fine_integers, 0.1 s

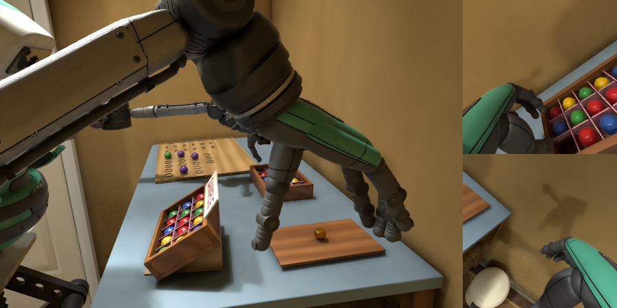R 520 -377 215, 0 0 -100, 100 0 0, 96, tips 15 -12 123, 21 106 124, 4 106 125, -13 107 122, -28 104 102. L 706 318 77, 24 -2 -97, -97 6 -24, 37, tips 14 -21 125, 24 -73 126, 6 -73 126, -10 -41 61, -22 -40 55. Base. Camera 379 -637 377, 21 94 -28, 97 -23 -5
51999,-37746,21550,-22209,-22203,7,9600,1496,-1205,12306,2111,10568,12423,395,10635,12531,-1254,10672,12161,-2815,10439,10221,70573,31827,7717,-20275,21680,-2647,3659,1430,-2118,12451,2394,-7271,12564,599,-7282,12580,-987,-4076,6149,-2213,-4024,5514,0,0,0

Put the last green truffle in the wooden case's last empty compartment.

51949,-37694,21596,-22218,-22219,9,9600,1492,-1200,12307,2113,10562,12425,393,10631,12533,-1256,10666,12164,-2815,10434,10224,67032,35698,8320,-21041,20858,-2550,3728,1441,-2130,12451,2390,-7262,12560,595,-7270,12574,-995,-4008,6365,-2111,-3912,5856,5,-13,0
